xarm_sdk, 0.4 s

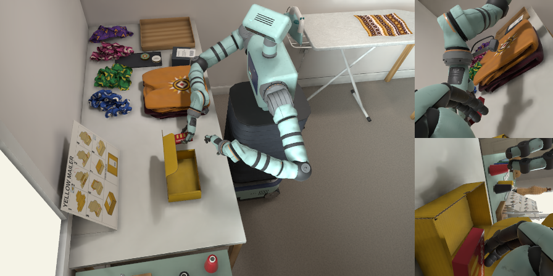R 476 220 136, 57 3 -82, 2 100 5, 43, tips 12 10 105, 18 66 106, 4 65 105. L 350 318 171, 13 -23 -97, -48 84 -26, 60, tips 13 -3 104, 18 -75 106, 3 -76 105. Base. Camera 560 1116 1368, -13 -57 -81, -99 16 4
right.set_servo_cartesian([476.1, 219.7, 136.2, 176.3, 34.9, 176.9])
right.set_gripper_position(455)
right.move_thumb(12.3, 9.9, 104.7)
right.move_index(18.4, 66.5, 105.6)
right.move_middle(3.5, 64.9, 105.4)
left.set_servo_cartesian([349.8, 318.0, 171.2, -164.9, 0.1, -150.3])
left.set_gripper_position(634)
left.move_thumb(12.5, -3.0, 104.2)
left.move_index(18.0, -75.4, 105.7)
left.move_middle(3.2, -76.0, 105.1)
base.move(0.0, 0.0, 0.0)

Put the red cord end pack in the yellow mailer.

right.set_servo_cartesian([475.6, 219.0, 136.6, 176.2, 34.9, 176.8])
right.set_gripper_position(298)
right.move_thumb(13.7, 28.7, 101.9)
right.move_index(17.2, 53.1, 103.4)
right.move_middle(4.1, 59.4, 104.1)
left.set_servo_cartesian([349.3, 317.3, 171.7, -164.9, 0.1, -150.3])
left.set_gripper_position(637)
left.move_thumb(12.4, -2.8, 104.2)
left.move_index(18.0, -75.5, 105.7)
left.move_middle(3.2, -75.8, 105.1)
base.move(-0.9, 100.6, 0.0)
